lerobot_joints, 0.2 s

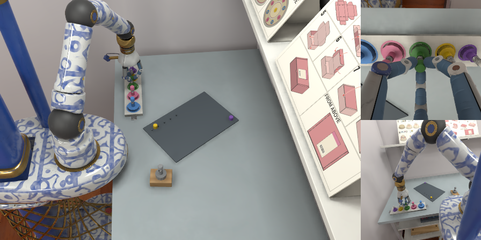R joints -70 37 -6 102 5 41 2, 253 430 74, 0 0 -100, 50 87 0, 13, tips 0 -15 146, 12 7 146, -13 8 146. Torso joints 554. Base. Camera 337 -819 1220, 7 65 -76, 99 -10 0
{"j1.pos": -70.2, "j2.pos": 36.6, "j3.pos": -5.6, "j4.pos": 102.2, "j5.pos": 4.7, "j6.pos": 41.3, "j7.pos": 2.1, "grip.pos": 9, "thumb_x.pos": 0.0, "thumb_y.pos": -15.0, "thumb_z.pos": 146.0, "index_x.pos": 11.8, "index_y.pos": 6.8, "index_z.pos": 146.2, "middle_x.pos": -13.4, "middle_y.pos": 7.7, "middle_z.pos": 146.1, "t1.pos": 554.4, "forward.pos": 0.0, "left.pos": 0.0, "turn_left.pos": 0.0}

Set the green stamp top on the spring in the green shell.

{"j1.pos": -70.3, "j2.pos": 36.6, "j3.pos": -5.6, "j4.pos": 102.2, "j5.pos": 4.7, "j6.pos": 41.3, "j7.pos": 2.1, "grip.pos": 0, "thumb_x.pos": 0.0, "thumb_y.pos": -10.0, "thumb_z.pos": 144.0, "index_x.pos": 5.8, "index_y.pos": 2.8, "index_z.pos": 143.2, "middle_x.pos": -6.4, "middle_y.pos": 3.7, "middle_z.pos": 143.1, "t1.pos": 554.4, "forward.pos": 0.0, "left.pos": 0.0, "turn_left.pos": 0.0}
